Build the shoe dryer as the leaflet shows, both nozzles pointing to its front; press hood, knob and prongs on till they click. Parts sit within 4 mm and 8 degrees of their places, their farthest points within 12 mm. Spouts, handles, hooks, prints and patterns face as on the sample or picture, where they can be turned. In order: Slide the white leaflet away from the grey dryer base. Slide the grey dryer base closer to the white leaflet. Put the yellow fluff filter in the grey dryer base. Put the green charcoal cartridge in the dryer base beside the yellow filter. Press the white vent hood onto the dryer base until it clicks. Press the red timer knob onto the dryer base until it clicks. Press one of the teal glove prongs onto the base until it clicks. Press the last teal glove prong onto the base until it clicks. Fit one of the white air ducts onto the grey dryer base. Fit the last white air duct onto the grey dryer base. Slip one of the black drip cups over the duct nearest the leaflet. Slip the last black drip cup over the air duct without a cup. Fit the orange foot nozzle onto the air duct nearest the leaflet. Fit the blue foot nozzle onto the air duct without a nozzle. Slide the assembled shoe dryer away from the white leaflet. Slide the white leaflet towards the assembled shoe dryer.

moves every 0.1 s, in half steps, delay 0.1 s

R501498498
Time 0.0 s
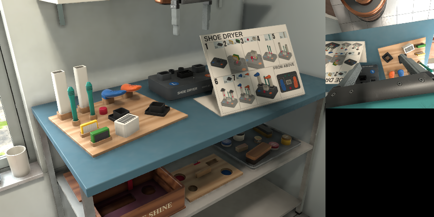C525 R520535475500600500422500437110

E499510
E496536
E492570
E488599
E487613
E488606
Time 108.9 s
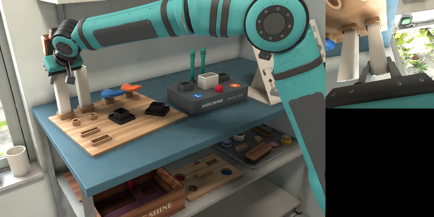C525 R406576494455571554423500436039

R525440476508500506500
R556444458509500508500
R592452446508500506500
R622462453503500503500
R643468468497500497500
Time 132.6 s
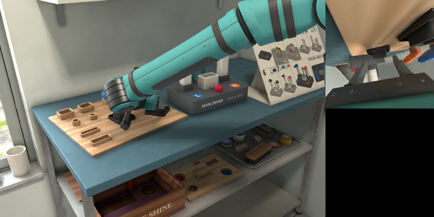C525 R487599486532550581407500537071

R522530551
R520522539
R515516526
R510508515
R506504509500500500460
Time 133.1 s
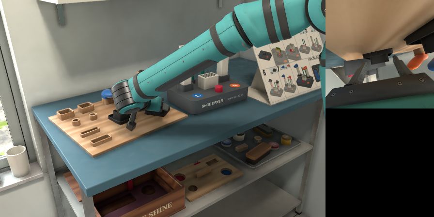C525 R490604493532550580407500537071

R504500505500500500460
R503500503500500500460
R503498503500500500460
R503498501500500500490
R503498501500500500490
R503498501500500500490
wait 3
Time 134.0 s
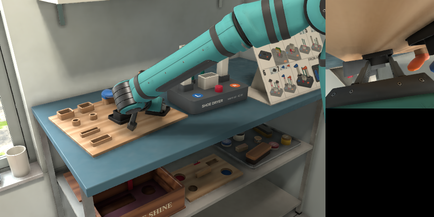C525 R491604494532550580407500537049

hold
R502478499
R503454501502498499500
R505418507502492499500
R508388514504484500500
R509364524506476500500
R510352535508468499500
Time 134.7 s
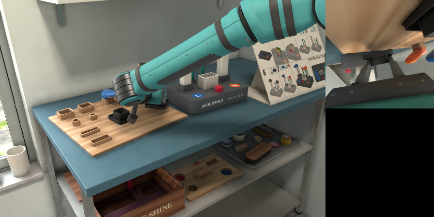C525 R491593495528549582405500533049

R513348540510462499500
R516346543510458499500
R520346545512454499500
R525350549512454500500
R536356550510454501500
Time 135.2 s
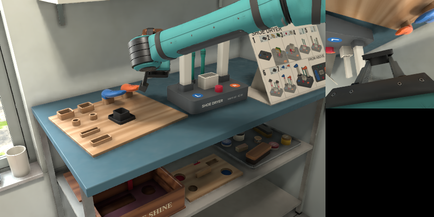C525 R493568502510545589401500511049

R549364554508454502500
R572384557506458500500
R594406560504462500500
R613434562500466500500
R625454563496470499500
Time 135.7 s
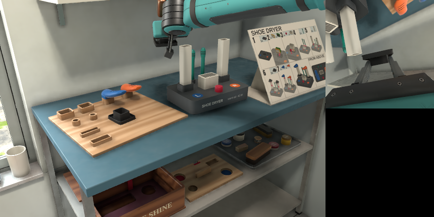C525 R504543514482541589402500480049

R630468562494474499500
R631476560494478498500
R627484557494480498500
R621488554494482498500
R617492552494484498500
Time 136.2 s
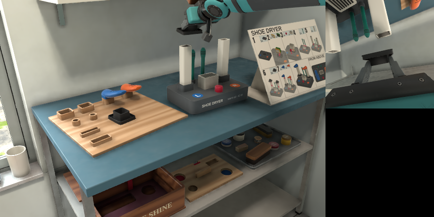C525 R528538526468545583407500464049

R614494549496484499500
R614500550496484498500
R614510548496484498500
R609522547495484497500
R586536538497488496500
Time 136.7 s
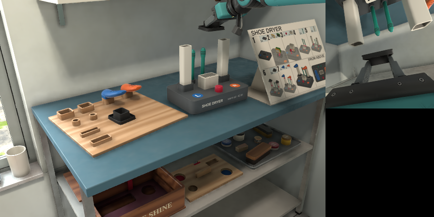C525 R547539535461548578410499456049

R561544525499490497500
R534542514
R516534504
R504520500
hold
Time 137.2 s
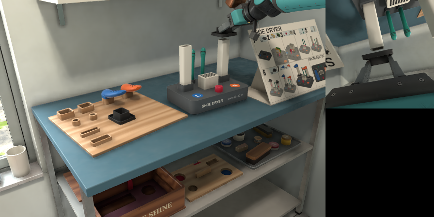C525 R559547540457550575413500450049

hold
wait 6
R500498496
hold
hold
R500500496
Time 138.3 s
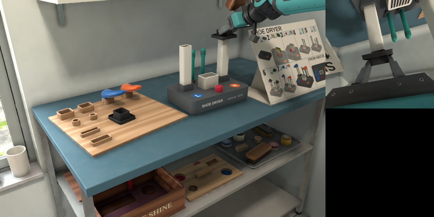C525 R559548540457550575413500450049

R500504496
R500508496500502500500
R500512496
R502516497
R502524497
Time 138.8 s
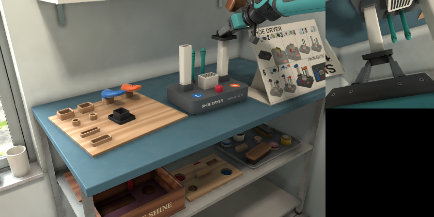C525 R559549539457550575413500451049

R501540498
R499560497
R499578497
R499588497
R502592497
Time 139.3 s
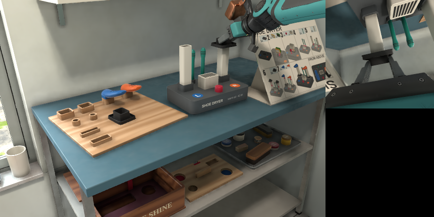C525 R559557539457550575413500451049

R501592498
R502592497
R501592498
R501582498
R501568498
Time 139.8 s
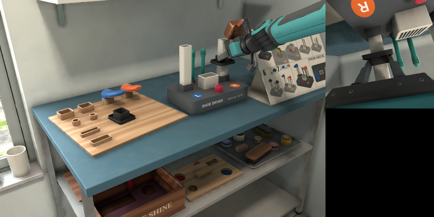C525 R559577539457550575413500451049

R501548498498500499500
R501532498
hold
hold
hold
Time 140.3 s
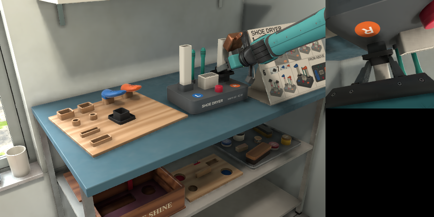C525 R559585540457551575413500451049

hold
hold
hold
R501500498500500500517
hold
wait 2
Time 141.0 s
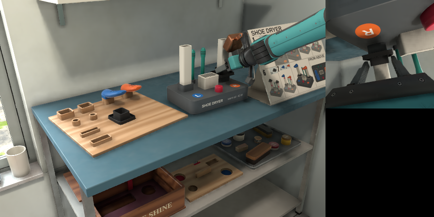C525 R559586540457550575413500451066

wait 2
R507488483
R515476465
R510458437498498499500
R494446414
R461452399495496497500
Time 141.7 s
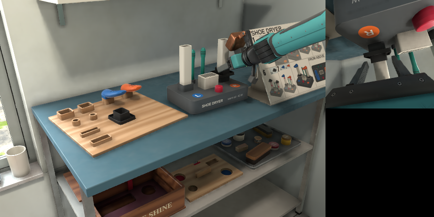C525 R561581533457551575413500450066

R426468395493496496497
R400486398491494495500
R383498403491494495500
R376506408491492495500
R373510412
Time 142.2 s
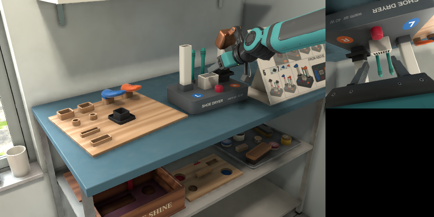C525 R546578516457555571415500448063

R371514411497492498500
R371518412497492501500
R371520413501492503500
R370524413502490504500
R370526414504490505500
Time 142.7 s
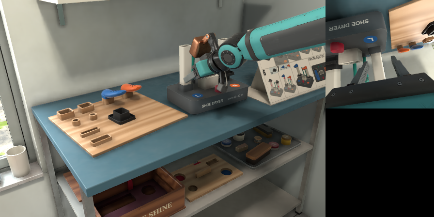C525 R519582498454557568417500444063

R370530414505488506500
R370532414505488506500
R371534415508488506500
R370538416508486506500
R371540419508486506500
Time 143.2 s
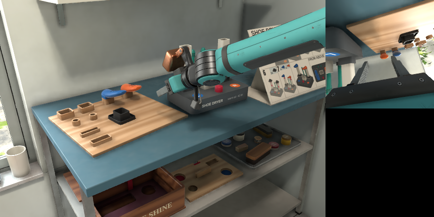C525 R495588483448552567421501438063

R373542428507486508500
R379542443506488508500
R395540466
R415536487503494505500
R441528501
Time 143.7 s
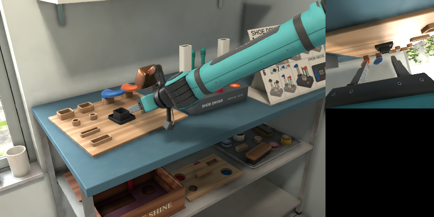C525 R475595473442548566425500433063

R464520508
R480510507
hold
hold
R501498501
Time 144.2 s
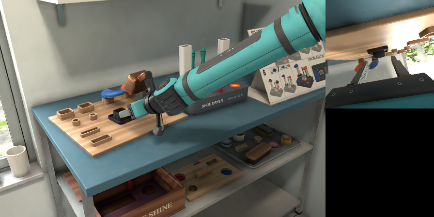C525 R468599474440547565426500432063

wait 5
R504498501
hold
hold
R503496500
hold
hold
hold
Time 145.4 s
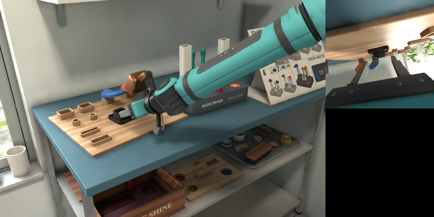C525 R468599474440547565426500432063

R489506512
R477516525
R466526537
R463530540
R473522532
R483512522
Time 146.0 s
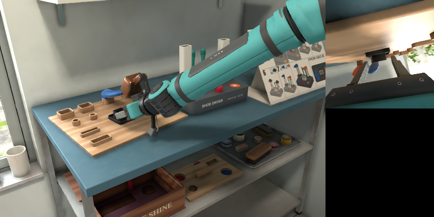C525 R463603479440547565426500432063

R491504513
R495502506500498500460
R497500503500498500460
R499500501500500500460
R501498501501500501460
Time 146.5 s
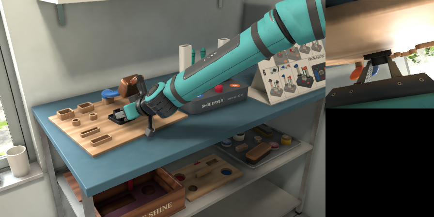C525 R461604482440547564427500432041

hold
hold
R501498501500500500500
hold
hold
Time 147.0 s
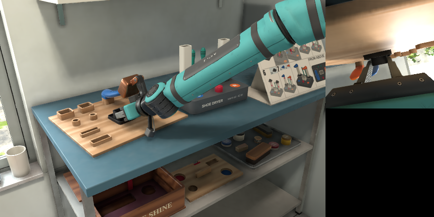C525 R461604482440547565427500432041

R501498499
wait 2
R506480497
R508458497500504500500
R523424499500514500500
R536402503499524499500
